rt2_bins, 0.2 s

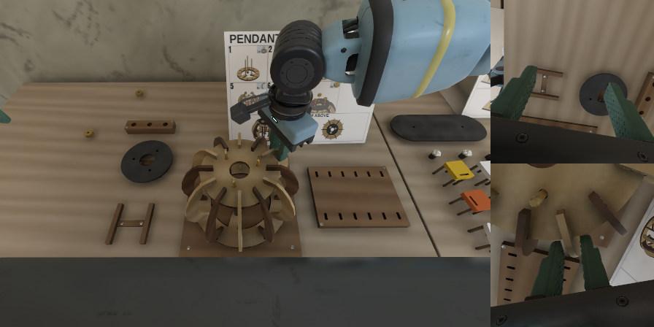R 453 -72 157, -1 0 -100, 87 50 -1, 19. L 401 418 271, -1 7 -100, 100 -3 -1, 73. Base. Head 0 57. Camera 178 0 532, 54 0 -84, 0 -100 0

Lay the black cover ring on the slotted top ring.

0 128 128 147 128 128 129 211 143 113 97 117 128 80 85 128 128 128 128 128
